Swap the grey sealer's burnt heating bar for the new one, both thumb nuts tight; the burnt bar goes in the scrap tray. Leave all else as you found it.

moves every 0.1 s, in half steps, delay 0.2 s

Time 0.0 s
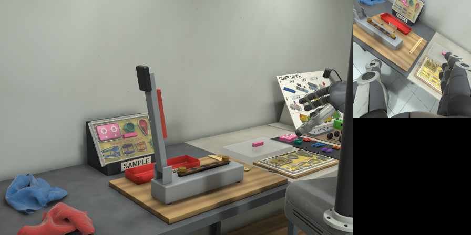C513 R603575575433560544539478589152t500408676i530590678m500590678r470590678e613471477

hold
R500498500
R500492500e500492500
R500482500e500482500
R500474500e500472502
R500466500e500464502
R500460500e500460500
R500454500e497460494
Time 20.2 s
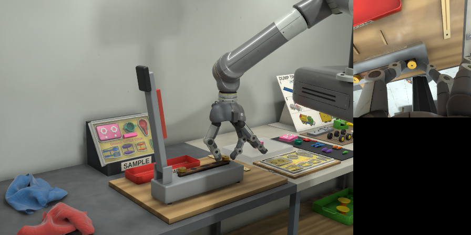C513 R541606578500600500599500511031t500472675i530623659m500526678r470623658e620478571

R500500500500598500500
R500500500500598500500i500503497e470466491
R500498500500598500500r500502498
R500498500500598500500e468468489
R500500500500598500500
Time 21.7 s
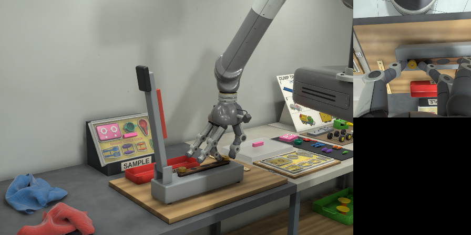C513 R541606578500600500411500455031t500472675i530622659m500526678r470623659e591453560

hold
Rt500501500i500502498m500498500r500502498
R500500498500496500500t500504500m500496500
R500500500500494500500
R500500500500490500500t500504500i500503497m500496500
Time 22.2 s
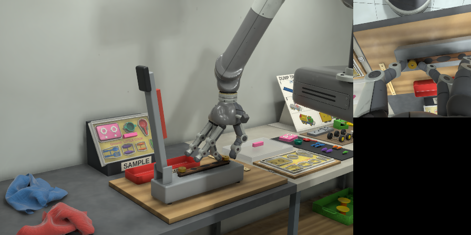C513 R541606578500600500411500455027t500474675i530622660m500524678r470622659e591453560

R500500500500486500500t500504500m500496500
R502500500500480500500t500502500i500503497m500496499r500502498
R502500500500472500500t500505498i500500499m500492497r500499501
R500500500500444500500t500508497i500496503m500486495r500495504
R500500500500412500500i500493505r500492506
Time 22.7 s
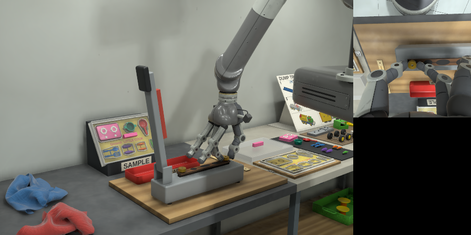C513 R541606578500600500419500441020t500477675i530620661m500521678r470621660e593454561

R500500500500396500500t500508498i500494504r500491507e549532524
R500500500500392500500i500497502r500492506
R500500502500394500500i500499500r500492505
R500500500500394500500r500496503e546536519
R500500500500394500500t500508497r500496502
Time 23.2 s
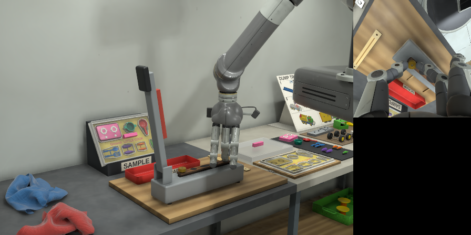C513 R541606578500600500502500400018t500478675i530606672m500520677r470609669e604462566

R500500500500394500500r500496502
R500500500500394500500r500498501e537536512
R500500500500396500500m500487495r500496502
R502500500500398500500r500495502
R500500500500398500500e532536509
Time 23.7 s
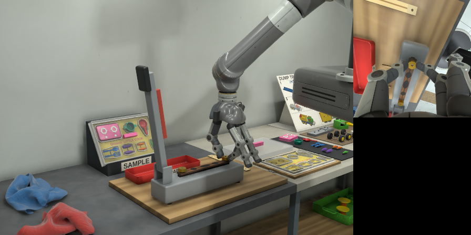C513 R541606578500600500587500450018t500478675i530602674m500520677r470605672e615472570

R500500500498398500500r500495502
R500500500498400500500r500495502e527536505
R500500500500398500500
R500500500500398502500e529536503
R502500500500400502500
